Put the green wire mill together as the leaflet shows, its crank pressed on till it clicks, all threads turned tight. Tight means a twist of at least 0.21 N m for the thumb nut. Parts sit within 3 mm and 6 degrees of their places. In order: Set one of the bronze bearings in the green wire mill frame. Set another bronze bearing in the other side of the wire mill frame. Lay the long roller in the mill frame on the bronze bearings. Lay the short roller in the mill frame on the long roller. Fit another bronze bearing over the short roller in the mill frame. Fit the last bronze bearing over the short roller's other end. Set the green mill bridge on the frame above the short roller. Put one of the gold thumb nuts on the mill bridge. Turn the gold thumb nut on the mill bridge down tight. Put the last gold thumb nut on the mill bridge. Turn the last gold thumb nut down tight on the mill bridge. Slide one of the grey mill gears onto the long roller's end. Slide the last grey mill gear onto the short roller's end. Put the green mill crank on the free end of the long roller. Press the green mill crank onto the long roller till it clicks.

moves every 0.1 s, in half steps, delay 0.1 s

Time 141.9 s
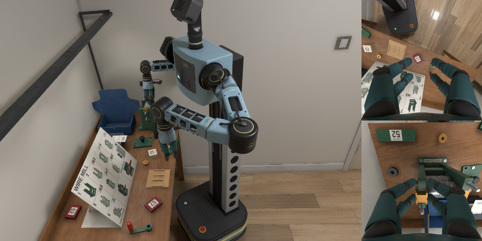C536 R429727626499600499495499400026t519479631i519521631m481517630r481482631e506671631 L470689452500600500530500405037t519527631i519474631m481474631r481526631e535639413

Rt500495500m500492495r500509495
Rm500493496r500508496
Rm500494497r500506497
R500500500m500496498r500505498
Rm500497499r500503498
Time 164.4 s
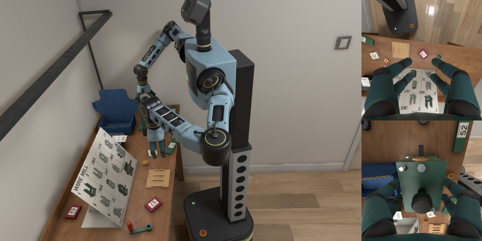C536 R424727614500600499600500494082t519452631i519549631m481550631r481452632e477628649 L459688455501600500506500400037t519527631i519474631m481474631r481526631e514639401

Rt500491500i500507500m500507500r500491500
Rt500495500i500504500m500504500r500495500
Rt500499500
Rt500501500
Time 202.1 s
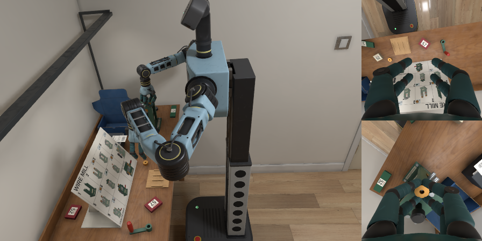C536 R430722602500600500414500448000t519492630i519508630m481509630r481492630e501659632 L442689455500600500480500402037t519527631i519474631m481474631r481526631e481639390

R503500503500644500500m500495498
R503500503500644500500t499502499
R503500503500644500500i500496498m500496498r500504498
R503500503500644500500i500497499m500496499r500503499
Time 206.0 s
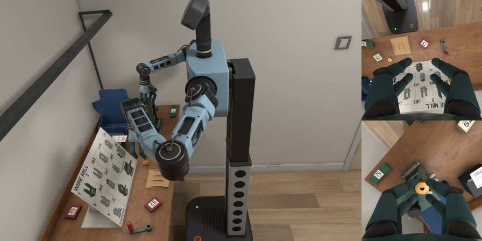C536 R430720602500600500440500420014t518485631i519515631m481516631r481485631e501658632 L442688455500600500480500402037t519527631i519474631m481474631r481526631e480639390

R501498499500356500500
R503498500500356500500
R503500500500356500500
R503502500499356501500
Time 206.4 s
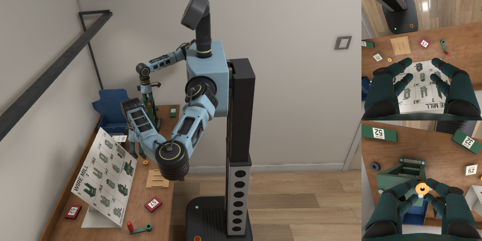C536 R430720602500600500519500402014t518485631i519515631m481516631r481485631e499656634 L441689455500600500480500402037t519527631i519474631m481474631r481526631e481639390

R503506500499356501500
R503508500500356500500t500505500i500495500m500495500r500504501
R503510500501358501500
R501508499501372501500m500498500
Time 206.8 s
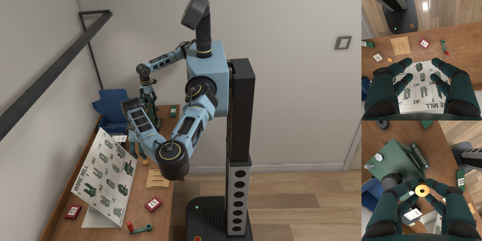C536 R430721602501600500590499457008t518488631i519513631m481513631r481487631e498654634 L442688455500600500480500402037t519527631i519474631m481474631r481526631e481639390

R503506500500450500500t500503499i500496498m500495498r500504498
R501504501500538500500t500506497i500490495m500489495r500510495
R501502501500606500500m500489495
R501500501500634500500t500503498i500495498m500492497r500505498
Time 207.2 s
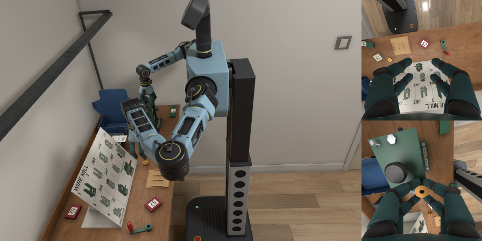C536 R430722602501600500595499468002t518491630i519509630m481511630r481490630e498653634 L442689455500600500480500402037t519527631i519474631m481474631r481526631e481639390

R501498501500642500500t500505498i500492497m500489496r500508497
R501498501500644500500t500509496i500486494m500483492r500514494
R501498501500644500500t500512494i500481490m500478488r500519490
R501498501500644500500i500482491m500479489r500517491
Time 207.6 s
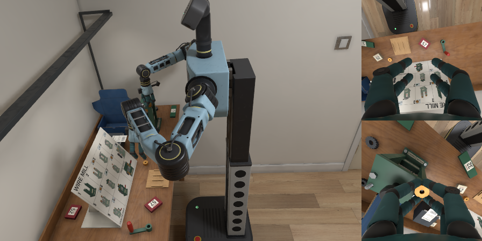C536 R430722602500600500542499409000t519493629i519508629m481509630r481492629e499655634 L442689455500600500480500402037t519527631i519474631m481474631r481526631e480639390

R501498501500644500500t500510495m500481490
R501498501500644500500t499508497i500486493m500484492r500513493
R501496501500644500500t499505498i500490495m500487494r500510495
R500496503500644500500t499504499i500493497m500489496r500507497e506528487
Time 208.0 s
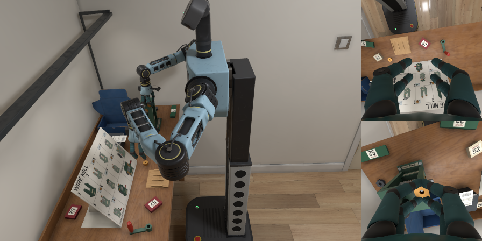C536 R430723602500600499461499408000t519495628i519503628m481506629r481496628e500657633 L441689455500600500480500402037t519527631i519474631m481474631r481526631e481639390

R500496503500644500500t499502499i500496498m500492497r500504498
R502496504500646500500t499501500i500499499m500494498r500502499
R500496503500646500500t499500500i500501500m500496498r500499500
R500496503500648500500t499500501i500502501m500497499r500498501
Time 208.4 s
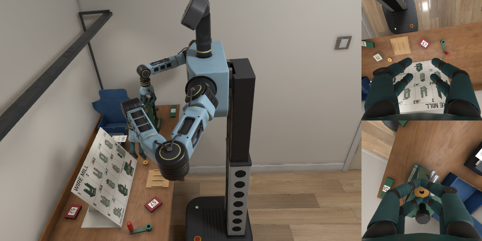C536 R430722602500600500406500465000t519493629i519503628m481508630r481496628e501662631 L442689455500600500480500402037t519527631i519474631m481474631r481526631e481639390

R500496503500648500500t499499500i500504501m500498499r500497501
R502496504500650500500t499499501i500504502m500499500r500496502
R503496503500650500500i500505502
R503496503500650500500t500499501i500506502m500499500r500495502
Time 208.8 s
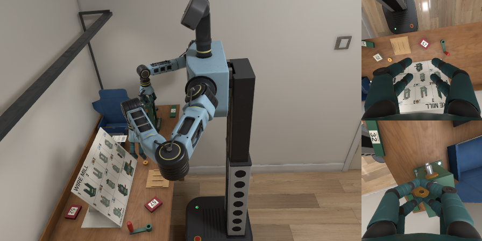C536 R430723602500600500411500545000t519492630i519502628m481509630r481496628e502667628 L441689455500600500480500402037t519527631i519474631m481474631r481526631e481639390

R503496503500652500500m500499500
R503496503500654500500m500499500
R503496503500656500500i500507502m500500501
R501496501500658500500m500501500r500494502
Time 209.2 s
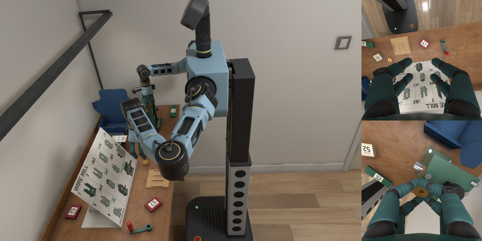C536 R430723602500600500470500595000t519491631i519502628m481509631r481496628e504673623 L441689455500600500480500402037t519527631i519474631m481474631r481526631e481639390

R501496501501660499500t499498500i500509502m500501500r500493502
R501496501501648499500t499496501i500512503m500504500r500490503
R502492504501598499500t500494500i500513503m500505500r500487503
R500488503501554499500t500495500i500514503r500485503
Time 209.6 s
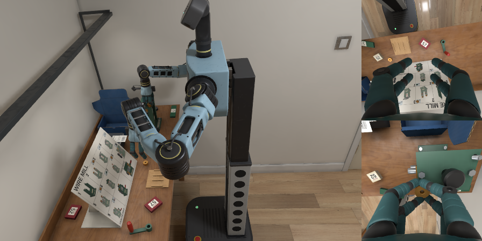C536 R430723601500600500509500600000t518487631i519502628m481512631r481498628e504679618 L441688456500600499480500402037t519527631i519474631m481474631r481526631e481639390

R504496496500500500500i500517504m500504500r500482504 B500500500
Ri500519505m500502500r500479505
Ri500522506r500476505
R504496496i500523506r500476505
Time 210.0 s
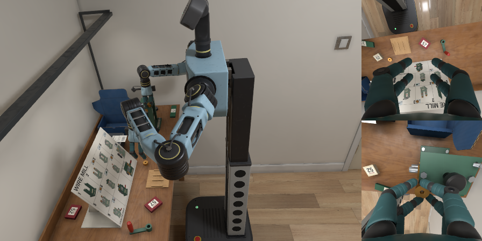C536 R430723601500600500494500600005t519484631i519506628m481516631r481494628e505676621 L441689456500600500480500402037t519527631i519474631m481474631r481526631e481639390

Ri500520504r500486503
Ri500508501r500502500
R500500503500526500500i500505501r500508499
R499496504500534500500i500502500r500509499
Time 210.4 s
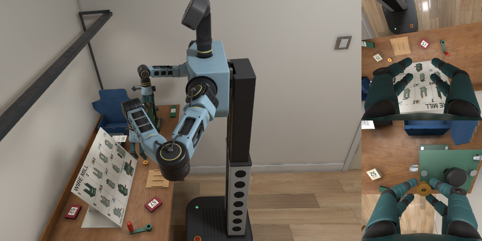C536 R431722600500600500508500600021t519484631i519522632m481516631r481479632e504679618 L442689455500600500480500402037t519527631i519474631m481474631r481526631e481639390

R500490503500536500500i500501500e496500499
R501482501500528500500i500500501e495492509
R503482500500516500500i500498500e494488513
R503488500i500495499e496492507
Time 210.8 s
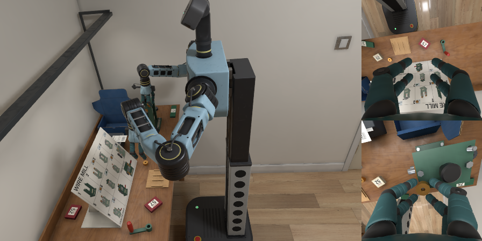C536 R430720601500600500524500597022t519484631i519522632m481516631r481484631e504679618 L442689455500600500480500402037t519527631i519474631m481474631r481526631e481639390

Ri500494499
Ri500495499
hold
hold
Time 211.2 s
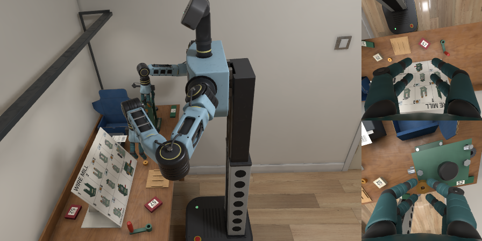C536 R430719601500600500526500597016t519484631i519517632m481516631r481484631e504678619 L442689455500600500480500402037t519527631i519474631m481474631r481526631e481639390

hold
hold
hold
R504498498
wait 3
R500502506
R499502510499494499500
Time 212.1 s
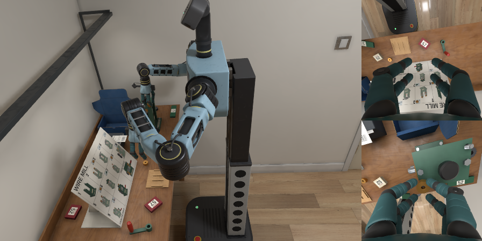C536 R431719601500600500526500597015t519484631i519516631m481516631r481484631e504678619 L442689455500600500480500402037t519527631i519474631m481474631r481526631e481639390

R500500508499454499500
R500496506500410500500
R501494501500376500500
R503496500499362501500
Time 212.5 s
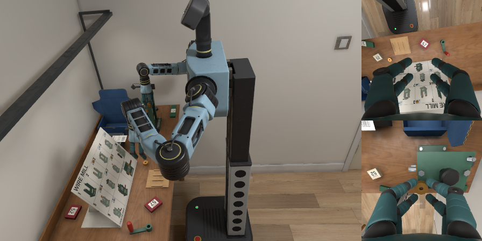C536 R430719602501600500486500599015t519484631i519516631m481516631r481484631e503674623 L442689455500600500480500402037t519527631i519474631m481474631r481526631e481639390

R503500500499358501500
R503502500499356501500
R503502500500356500500
R503500500500356500500
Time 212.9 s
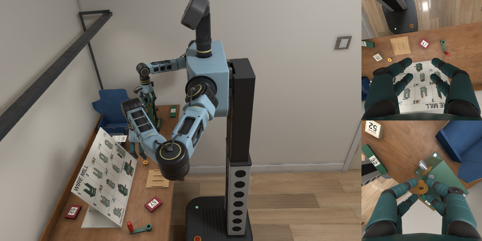C536 R430720602500600500417500556015t519484631i519516631m481516631r481484631e502667628 L442689455500600500480500402037t519527631i519474631m481474631r481526631e481639390

R503500500500358500500
R503498500500358500500
R501498501500358500500
R503498500500356500500
